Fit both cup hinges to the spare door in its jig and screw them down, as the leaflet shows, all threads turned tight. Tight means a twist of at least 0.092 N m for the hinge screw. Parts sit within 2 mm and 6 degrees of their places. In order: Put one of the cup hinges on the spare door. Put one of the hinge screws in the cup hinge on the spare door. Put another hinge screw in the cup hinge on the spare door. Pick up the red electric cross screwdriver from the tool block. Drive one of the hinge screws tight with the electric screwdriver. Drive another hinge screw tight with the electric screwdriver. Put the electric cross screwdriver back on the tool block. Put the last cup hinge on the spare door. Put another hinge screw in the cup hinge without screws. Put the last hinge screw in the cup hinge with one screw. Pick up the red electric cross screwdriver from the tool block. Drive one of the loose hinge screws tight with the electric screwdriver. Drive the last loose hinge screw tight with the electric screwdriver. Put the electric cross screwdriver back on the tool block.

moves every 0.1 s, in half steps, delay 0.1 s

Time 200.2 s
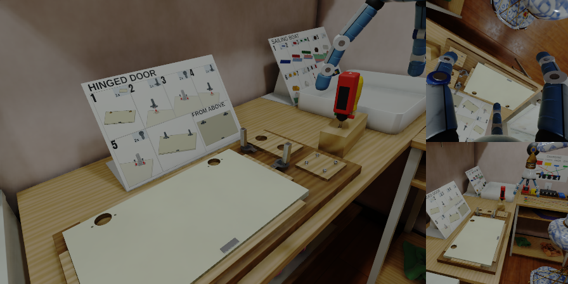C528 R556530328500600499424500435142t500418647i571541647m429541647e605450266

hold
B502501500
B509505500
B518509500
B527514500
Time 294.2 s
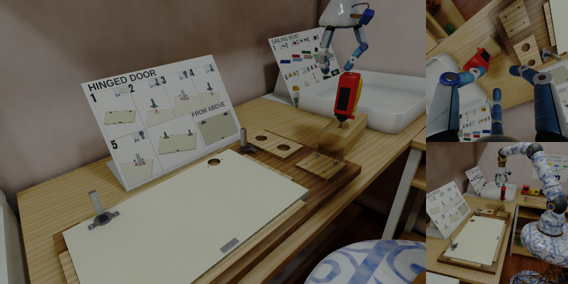C528 R573545416499600501406499534046t500470647i527516647m472516647e567471334

R444510497500464500500t500503500i497498500m503498500
R446516497498464499500t500507498i491495497m509495497
R446518497500462500500t500496502i505502503m496502503
R446522497500462500500t500503499i496497499m505497499
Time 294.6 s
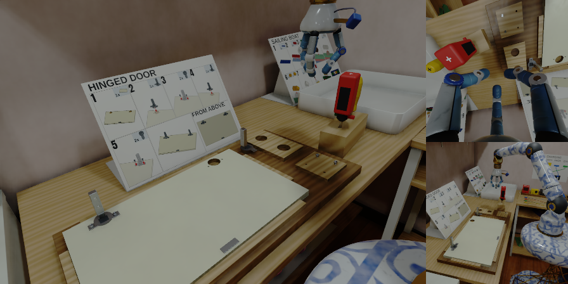C528 R560547414499600501400499504028t500477645i519511644m481511644e563470334

R449524496500464500500t500512496i485491493m515491493
R449526496500464500500t500500501i500500501m501500500
R451526496500464500500t500494503i506504503m493504503
R451526496500462500500i511507505
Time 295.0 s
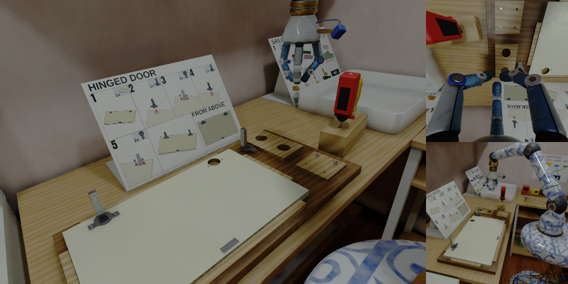C528 R551552413499600501402499481012t500483643i511506641m489506641e561471334

R448526497500462500500t500496501
R449526496500464500500
R451528496500464500500
R451528496500464500500
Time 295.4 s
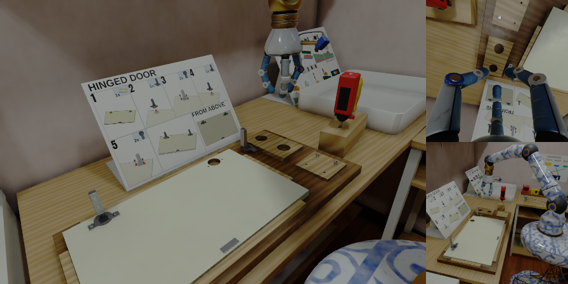C528 R540557412499600500411499455034t500474647i522513646m479512646e558472336

R449526496500462500500
R451526496501462498500
R450528498501464498500
R450528498500464500500
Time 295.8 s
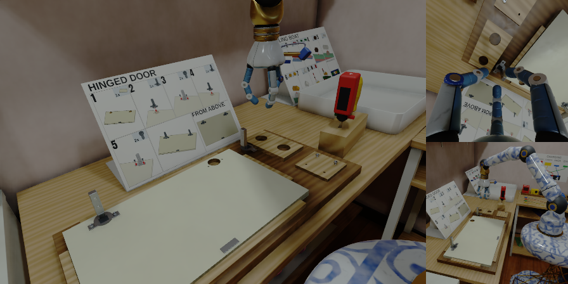C528 R530563412500600500426500433035t500474646i522513646m478513646e555475338

R452528495500464500500
R464526496502464501500
R477526498502468501500
R485530499500478500500
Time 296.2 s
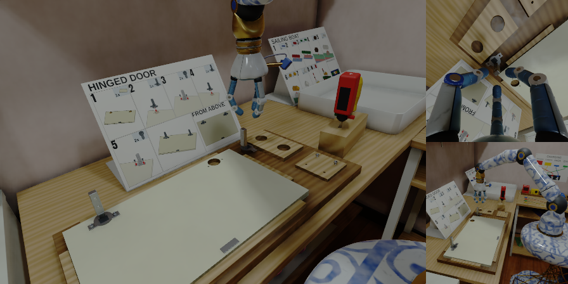C528 R520569411500600500446500416035t500474646i522513646m478513646e552478341

R485534499500488500500
R487528500
R492518498
R496508498
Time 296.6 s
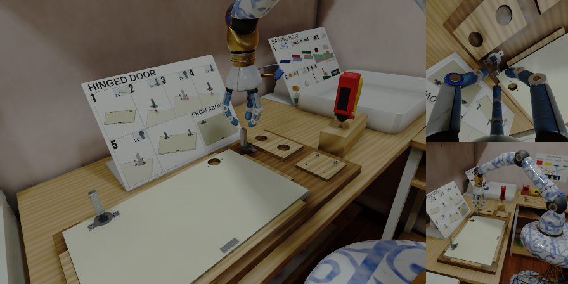C528 R517576411500600500456500410035t500474646i522513646m478513646e550481343

hold
hold
R500500500
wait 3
R500512500t500501500i499499500m501499500
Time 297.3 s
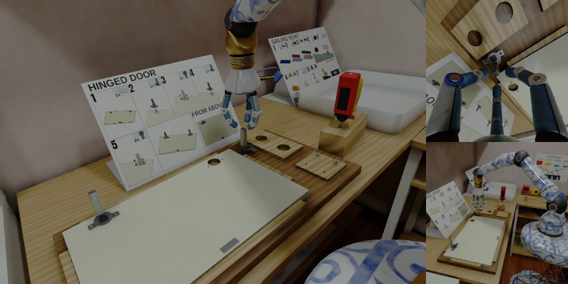C528 R516577410500600500456500410035t500474646i522513646m478513646e550482343

R500528500t500504499i495497498m505497498
R500542500498500499500t500502500i499499500m501499500
R500548500t500502499i498499499m503499499
R500544500t500504498i495497498m506497498
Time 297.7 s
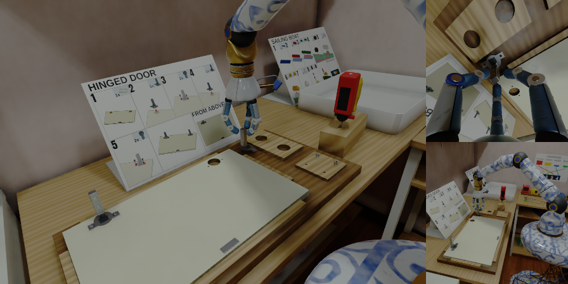C528 R516583410500600500456500410029t500477646i520511646m481511646e550484345

R501532498t500500501i501500501m499501501
R501520498
R500512500i503502502
R500506500t500499500
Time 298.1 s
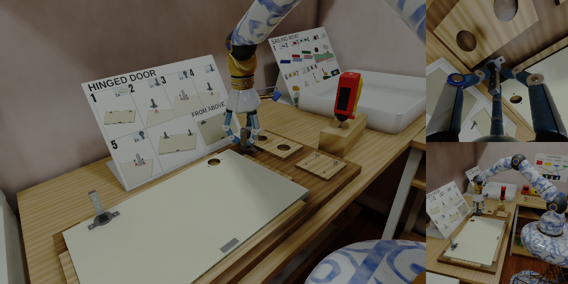C528 R517590410500600499456500410029t500477647i520511646m481511646e549487347

hold
hold
Rt500503500i498498500m503498500
Rt500505500i496497500m504497500
Ri495497500m505497500
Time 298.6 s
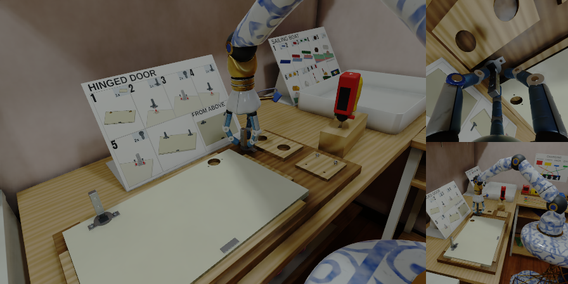C528 R517590410500600500455500410030t500477646i520511647m480512647e549487347

Rt500505500i495498500m505497500
Rt500505500i495498500m505497500
Rt500505500i495497500m505497500
Rt500505500i495497500m505497500
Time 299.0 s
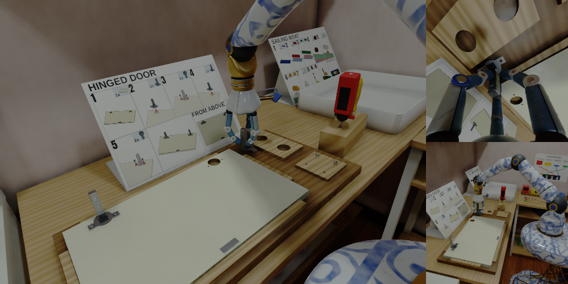C528 R517590410500600500455500410015t500484647i514508647m486508647e549487347

Rt500499500i495497500m501500500
R500500500i495497500m500500499
Ri495497499
Rt500502499i499499499m502498499
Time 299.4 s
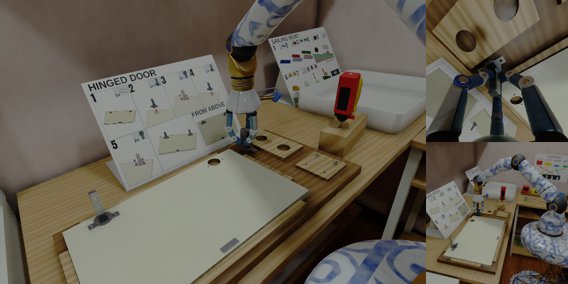C528 R517590410500600500455500410012t500484647i509505647m487508648e549487347

Rt500505498i495497497m507495497
Rt500507497i494496496m509494496
Rt500507497i492496495m509494495
hold
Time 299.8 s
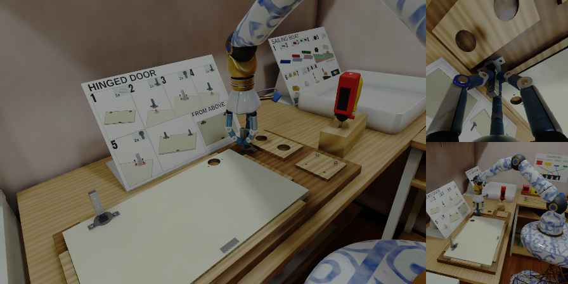C528 R517590410500600500455500410008t500485647i507504646m489507647e549487347

Rt500507497
hold
R500496500
R500478500
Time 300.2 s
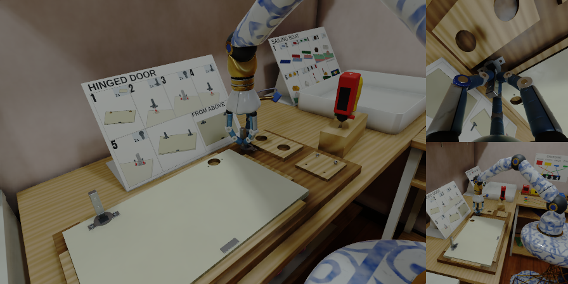C528 R517590410500600500455500410007t500485646i506503646m489507647e549487347

R496458498
R486450493499506502500
R476456486499516502500
R471472486500526500500t500508497i493496496m509494495
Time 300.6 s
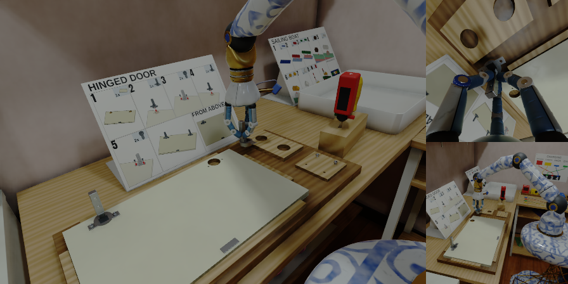C528 R515582409499600500453499412007t500485646i506503646m489507647e548483344

R476488486500534500500t500509496i492496495m510493494
R475498488501536503500i491495495m511492494
R477500489502538501500
R477498487502538501500
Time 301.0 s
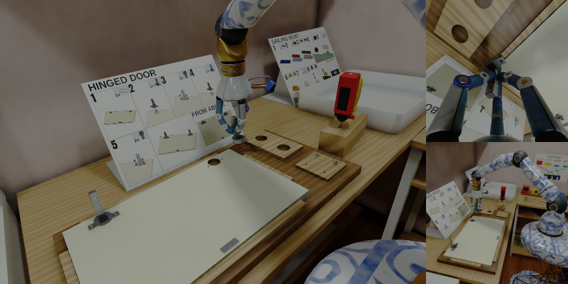C528 R509580406499600500433499426007t500485646i506503646m489507647e545481342

R476498486502538501500
R477498487502538501500
R477498489500536500500
R477498489500536500500
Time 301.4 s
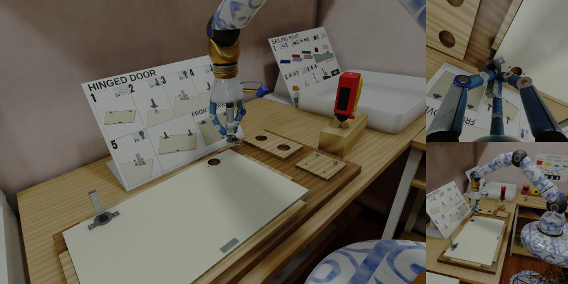C528 R505580404499600502417500444007t500485646i506503646m489507647e541480340

R477500489502538501500
R476500486502538501500
R477498487502538501500
R477498489502538501500
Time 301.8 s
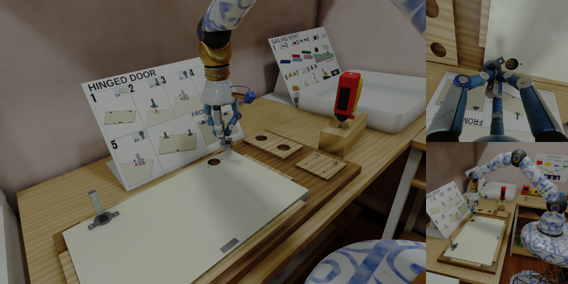C528 R500580401499600503405500468007t500485646i506503646m489507647e537480337

R477498489502538501500
R475498488502536501500
R477498487501536498500
R483496490501538498500
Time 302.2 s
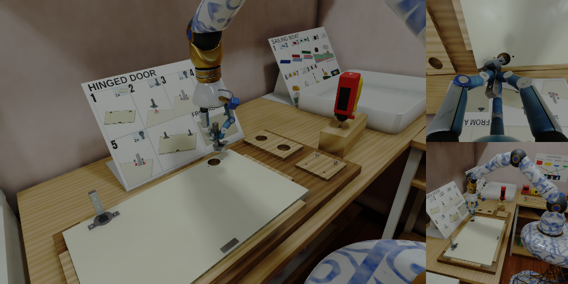C528 R494579399500600504400500498007t500485646i506503646m489507647e532479334

R487498494502538501500
R493500497502536501500
R496506498500532500500i492496495m511491493
R495508497500526500500
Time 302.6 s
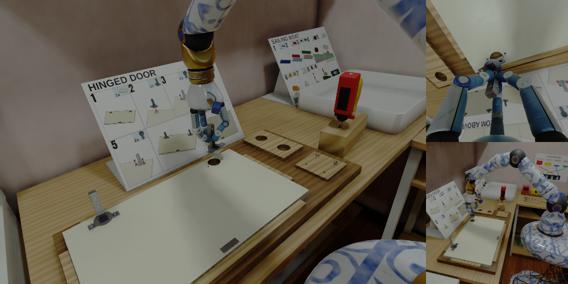C528 R492580397502600504403501525007t500485646i506503646m489507647e528480333

R493506497501520498500
R492504494
R491504496500504500500
hold
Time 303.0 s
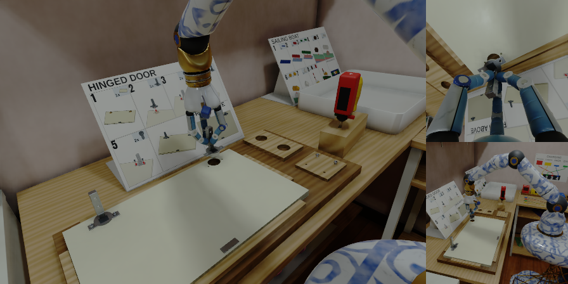C528 R491581397503600504407501536007t500485646i506503646m489507647e527480332

R496500498
hold
hold
hold
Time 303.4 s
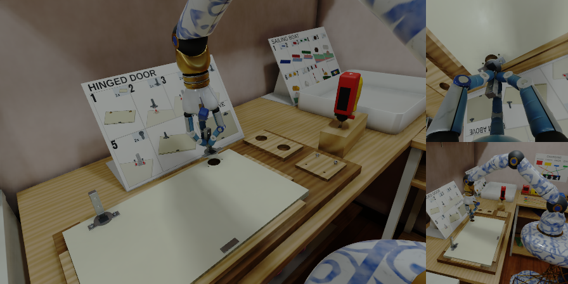C528 R490581396503600504407501537007t500485646i506503646m489507647e526480332

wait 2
R501502498
R503506499501500498500t501509495i493497496
R503510499502500496500
R504510497
R502510496502502496500
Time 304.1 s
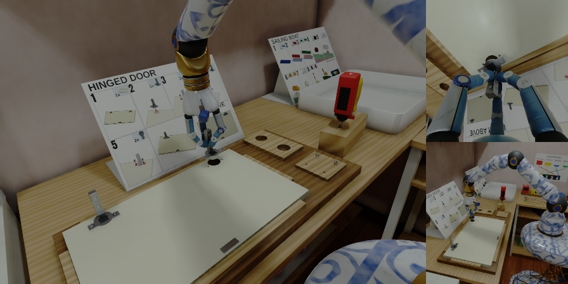C528 R490583396504600505407502537007t500485646i506503646m489507647e525481332

R501510498
R501512498
R501512498
R501510498
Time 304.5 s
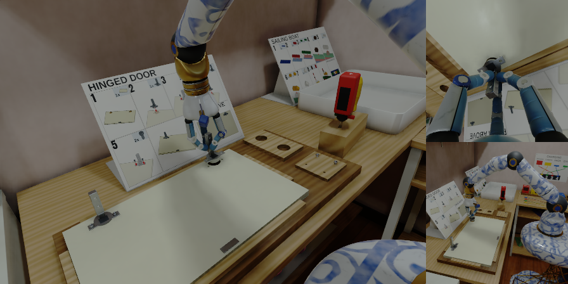C528 R491585396506600506407503538007t500485646i506503646m489507647e524482332

R500510500
R500512500
R500512500
R500500500t501508496i493496496m511490492
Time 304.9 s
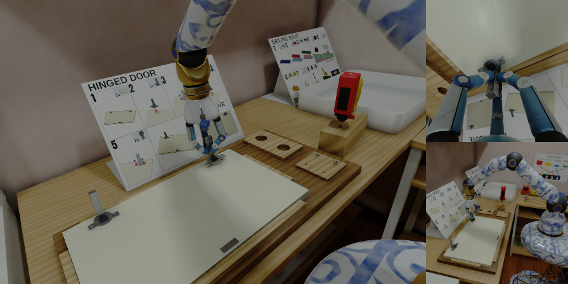C528 R491587396505600506407503538007t500486646i506504646m489507647e524483333

R503496499
hold
hold
hold
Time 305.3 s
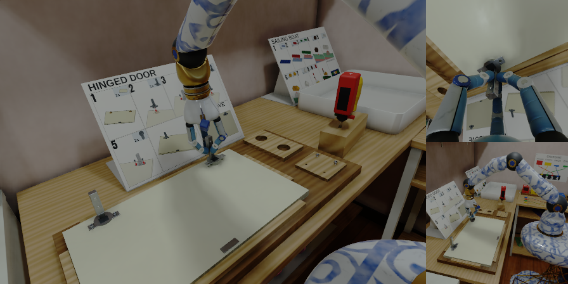C528 R491587396505600506407503538006t500486646i506504646m489507646e524483333

hold
R501498498
R501490498
R500480500
R500474500
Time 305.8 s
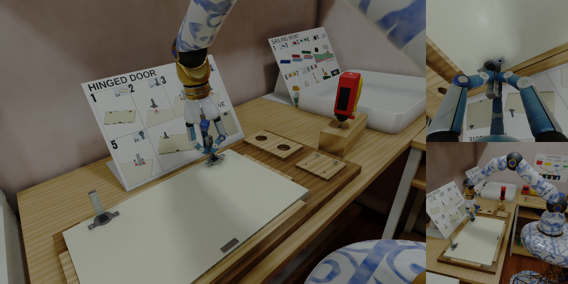C528 R491587396505600506407503538006t500486646i506503646m490507646e524482332

R500476500
R500482500
R500490500
hold
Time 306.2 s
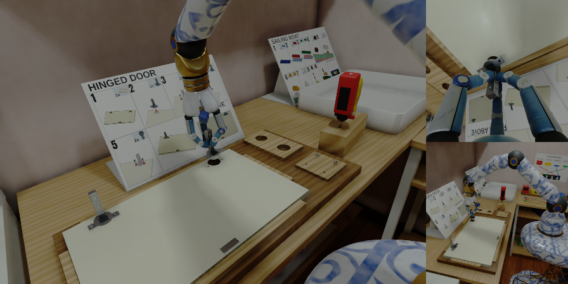C528 R491582396505600506407503538006t500486646i506503646m490507646e525480331

R500498500
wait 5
R501502498
R501506498501500503500t501509497i493497497m511489493
R501510498
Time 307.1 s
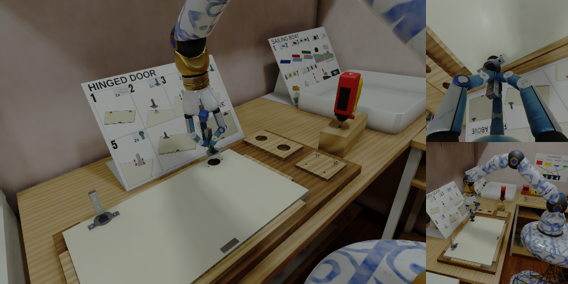C528 R491582396505600506407503538006t500486646i506503646m490507646e525480331

R501510498503502504500
R501510498503502504500
R500510500503502504500t501509495m512489492
R500512500
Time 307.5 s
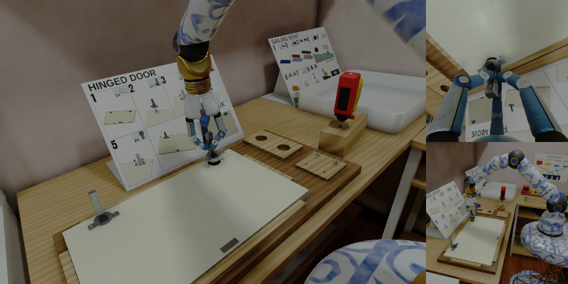C528 R491584395503600507408500538007t500485647i506503646m489507647e526480331

R500512500
R500510500
R500510500
R500510500
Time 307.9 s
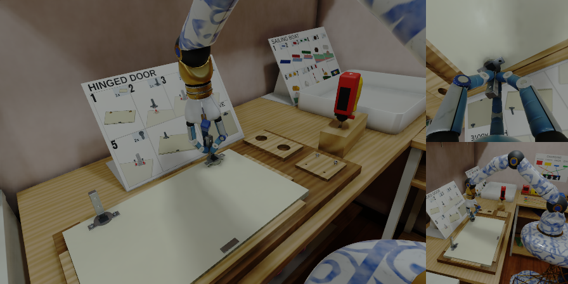C528 R491587395502600507408499539006t500485646i506503646m489507647e525481332

R500510500
R500510500
R500510500
hold
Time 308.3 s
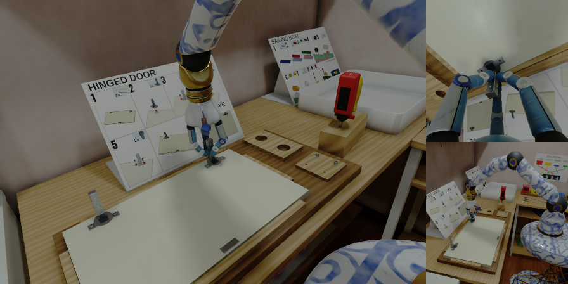C528 R491589395502600507408499539006t500485646i506503646m489507647e525482332

R501504498
hold
hold
R500500500
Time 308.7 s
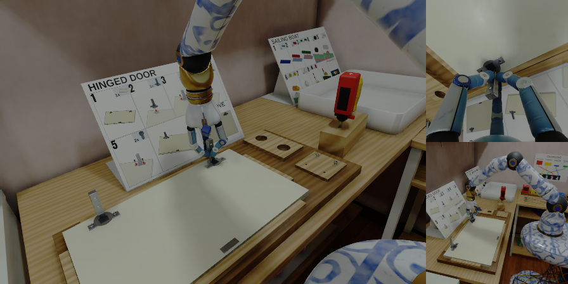C528 R491589396502600508408499539006t500486646i505503646m489507647e525482333

R501500498
R501500498t501509496
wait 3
Rt501508497i495498497m511490492
Rt501494503i508505504m499497500
Rt501474507i532519508m474513507
